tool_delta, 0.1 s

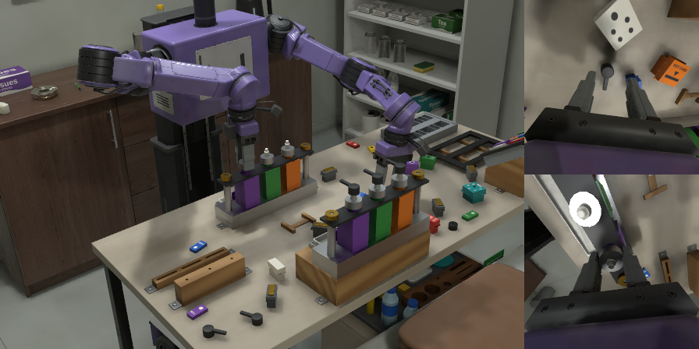R -78 764 1500, 0 100 0, 39 0 -92, 35. L 295 864 1526, -15 98 -9, -85 -18 -50, 48. Base. Camera 926, -2 47 88, 100 5 0

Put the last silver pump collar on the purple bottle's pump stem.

R500500502500500513490 L500500500 B500500500
